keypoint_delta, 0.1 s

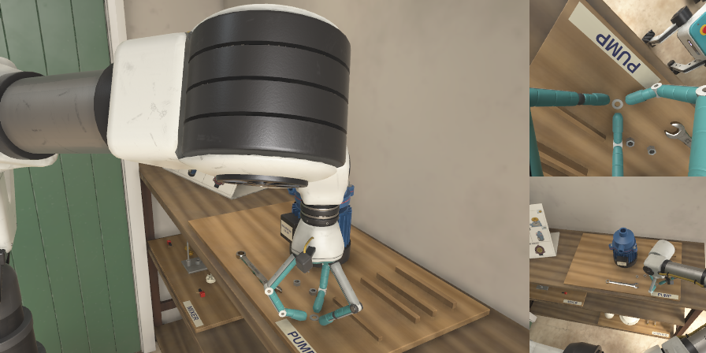R 86 469 595, 0 100 0, -62 0 78, 25, tips 0 -19 167, 16 9 167, -16 10 167. Camera 460, 0 31 95, 100 -1 0

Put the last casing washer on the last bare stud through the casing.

R500503500500499500500499500t500500500i500500500m500500500
